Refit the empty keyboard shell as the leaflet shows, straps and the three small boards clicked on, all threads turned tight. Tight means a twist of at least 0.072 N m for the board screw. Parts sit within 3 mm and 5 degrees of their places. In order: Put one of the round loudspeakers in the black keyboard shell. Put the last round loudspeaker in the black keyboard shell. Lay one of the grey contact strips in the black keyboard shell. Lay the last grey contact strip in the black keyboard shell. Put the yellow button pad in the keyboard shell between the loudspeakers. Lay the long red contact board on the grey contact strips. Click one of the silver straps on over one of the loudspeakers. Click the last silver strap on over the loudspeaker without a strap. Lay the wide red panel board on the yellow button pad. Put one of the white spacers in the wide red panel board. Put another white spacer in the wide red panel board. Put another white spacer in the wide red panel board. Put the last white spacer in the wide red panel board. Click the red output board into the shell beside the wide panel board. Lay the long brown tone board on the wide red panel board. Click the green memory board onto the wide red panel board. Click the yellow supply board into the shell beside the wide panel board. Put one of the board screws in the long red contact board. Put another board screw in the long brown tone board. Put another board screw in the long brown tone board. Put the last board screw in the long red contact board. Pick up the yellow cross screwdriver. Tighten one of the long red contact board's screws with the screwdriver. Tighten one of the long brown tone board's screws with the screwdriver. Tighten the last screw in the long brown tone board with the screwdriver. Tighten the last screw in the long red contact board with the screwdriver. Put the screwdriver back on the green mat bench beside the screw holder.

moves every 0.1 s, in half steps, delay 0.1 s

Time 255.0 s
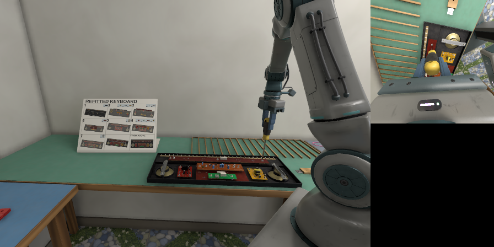C518 R592566438501600500539500408032e566463365

R502500499502384499500
R501498497500382500500
R501498497499390498500
R502498499500428500500
R500500500500470500500
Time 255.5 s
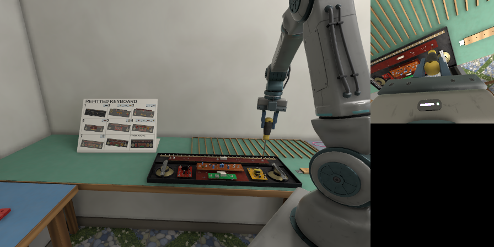C518 R593566437500600501597500474032e572461363

hold
hold
hold
R503508501
R503516501500508500500
R501516502500542500500
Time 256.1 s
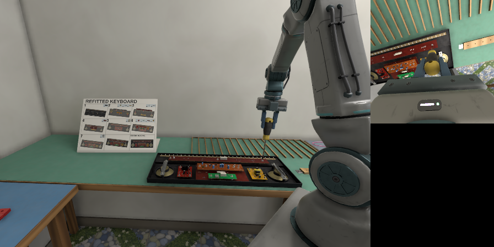C518 R593567437501600500597500477032e572462364

R498506501500580500500e473508508
R498506501500604500500
R498506501498610501500
R498506501498610501500
R498506501498608501500
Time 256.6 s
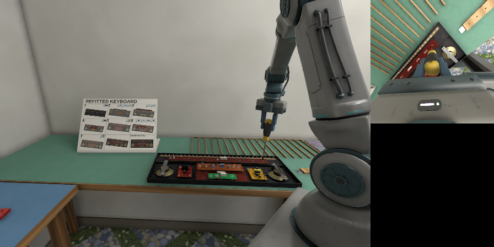C518 R593567438501600500556500417032e566463366

R498506501500598500500
R498506501500586500500
R498506501499578503500e466514513
R498506501499576503500
R498506501498576501500
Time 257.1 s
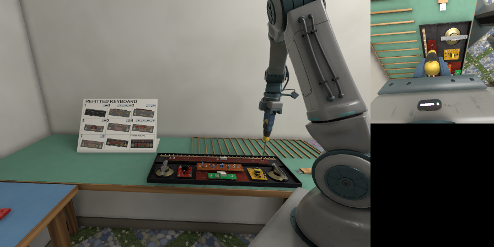C518 R593567438501600500483500402032e558466368

R496506501498572501500
R498506501498550501500
hold
R497506499501506502500
hold
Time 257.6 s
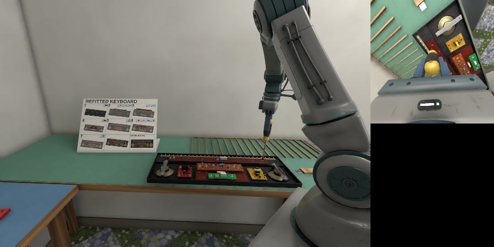C518 R593567438501600499446500416032e554468369

hold
R498504501501494502500
R498498501501488502500
R498478501501490502500
R497458499501490502500
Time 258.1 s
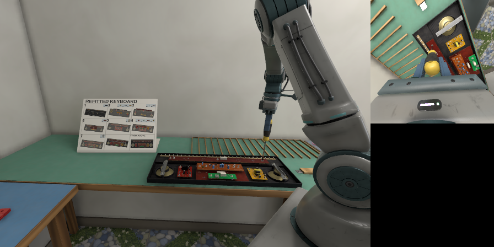C518 R593567438501600500450500414032e555467368

R489442493501464502500
R481444487500432500500
R471458486500404500500
R467476483499392498500
R466488484500386500500
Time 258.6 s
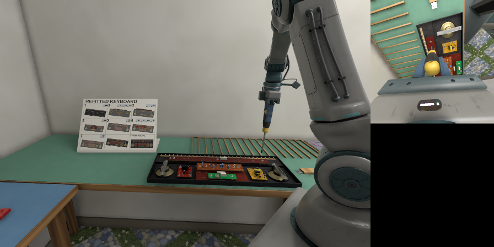C518 R588555436500600500499500400032e564461358

R466490484500384500500
R467492483500384500500
R467496483502384499500
R466498484502384499500
R466496485500384500500
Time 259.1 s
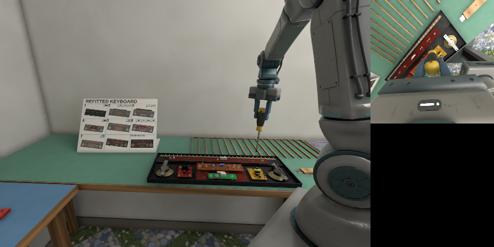C518 R579554432501600501584500446032e572457351

R468496485500384500500
R467498483500384500500
R467498483500384500500
R466500485502384499500
R466502485502384499500
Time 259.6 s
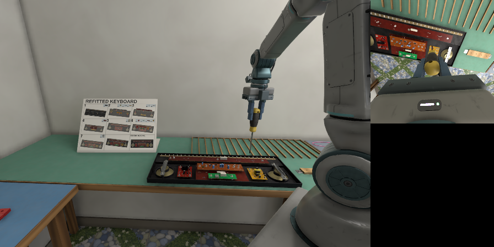C518 R571553428500600501591500542032e575456347

R466500485500382500500
R466500485500382500500
R465502488500382500500
R464506486502384499500
R464508486502384499500
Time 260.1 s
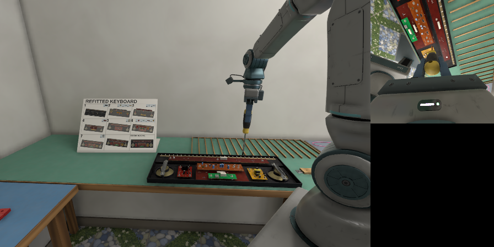C518 R562554425499600500511500599032e576456346

R464514486502382499500
R467520487500388500500
R476534491500422500500
R489542497500460500500
R497530499
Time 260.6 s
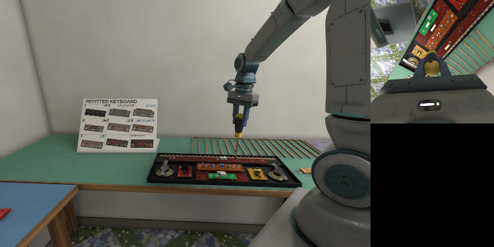C518 R555559422499600500433499574032e574456348

R500512500
hold
R500500500500500500500
R500498500
R500502500
R500510500500498500500
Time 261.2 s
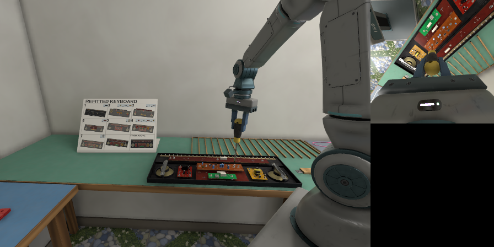C518 R555562422499600500431499572032e573456348

R498518501
R498518501
R500514500500526500500
R500506500500570500500
R499506498500606500500e488502495
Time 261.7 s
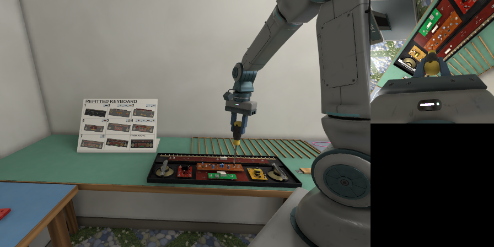C518 R555565422499600500439499579032e572457350

R499504498500620500500
R499506498500622500500
R501506497499624503500
R499506498499624503500
R499506498498624501500
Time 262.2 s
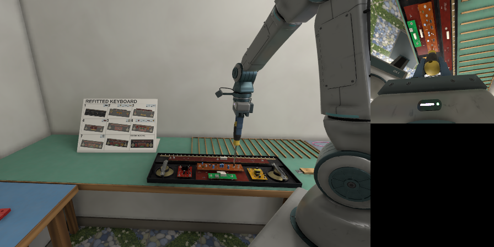C518 R555565421500600501536499593032e570457348

R497506499498622501500e480504498
R497506499498624501500
R497506499498624501500
R497506499498624501500
R497506499499622503500
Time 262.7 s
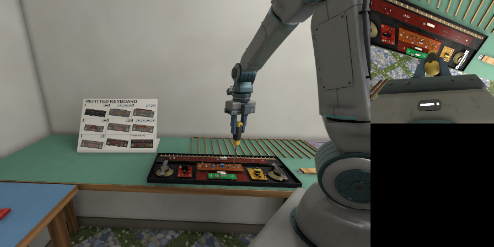C518 R554565421501600501599499514032e566458348

R497506499498622501500
R497508499499622503500e466506500
R498508501499624503500e461508497
R496508499498624501500
R496508499498624501500
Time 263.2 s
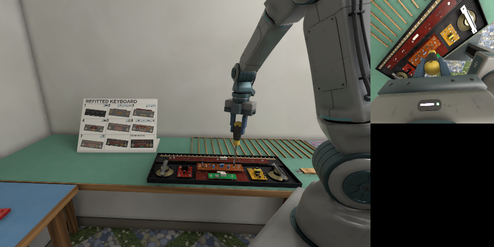C518 R554565421501600501561500421032e559459347

R498508501499622503500
R497508499499622503500
R498508501499624503500e441522498
R497510499498624501500
R497510499498622501500
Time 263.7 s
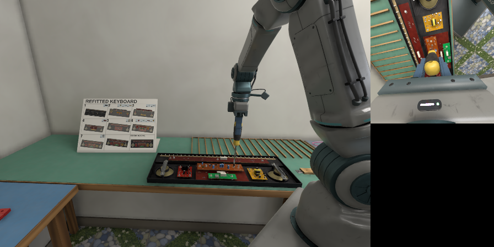C518 R554565422501600500461500408032e547463345

R497510499498622501500
R497510499497624503500
R497510499497624503500
R497504497499598503500
R495494497498552501500
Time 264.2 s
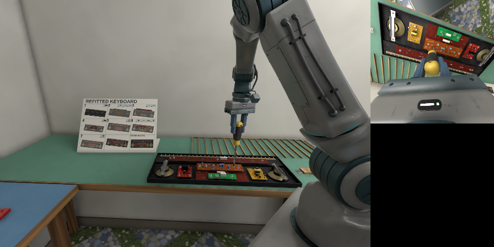C518 R555565422500600500401500488032e530472344

R495488497499490503500
R497490499499430503500
R502494499501390502500
R500498500501376502500
R498498501501374502500
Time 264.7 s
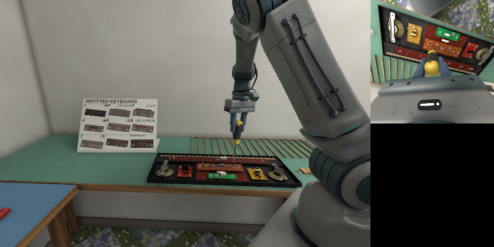C518 R554563422500600499413500450032e541466344

R500498500502374499500
R500498500502376499500
R501500497502376499500
R502500499501374502500
R501498497501374502500
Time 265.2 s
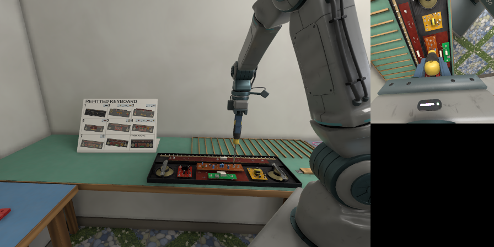C518 R554563421501600500504500400031e557459345

R501498497502374499500
R501500497502374499500
R502500499500374500500
R502500499500376500500
R502498499502374499500
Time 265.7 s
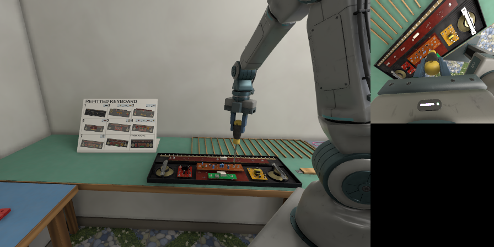C518 R554563421501600500591500458031e566457347

R502498499502374499500
R503498501500374500500
R503500501500374500500
R503500501502374499500
R502500499502374499500
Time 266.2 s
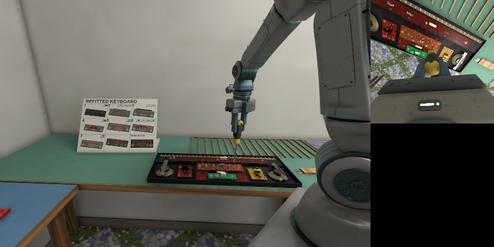C518 R555563421500600501579500561031e570457347

R501500502502374499500
R499498503500374500500
R501498502500400500500
R500500500502446499500
hold
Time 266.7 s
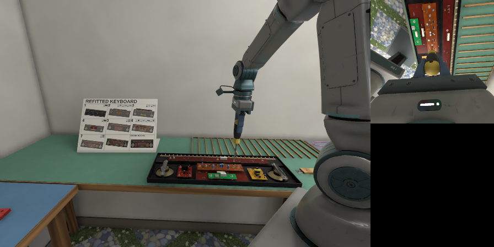C518 R555563421499600500494500600031e572457348

R500500500500498500500
hold
hold
R500508500
R500516500500508500500
